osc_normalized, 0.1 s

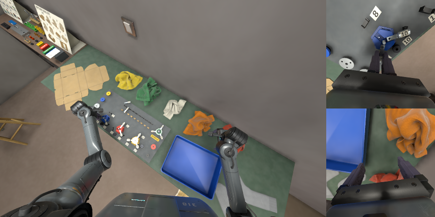R 299 -330 144, 0 0 -100, 100 0 0, 94. L 427 526 46, 0 0 -100, -100 0 0, 12. Base. Camera 216 4 868, 36 2 -93, 7 -100 0

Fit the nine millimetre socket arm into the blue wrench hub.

[0.000, 0.000, 0.000, 0.000, 0.000, 0.000, -1.00, 0.000, -0.002, -0.009, 0.000, 0.000, 0.000, 0.99, 0.000, 0.000, 0.000]
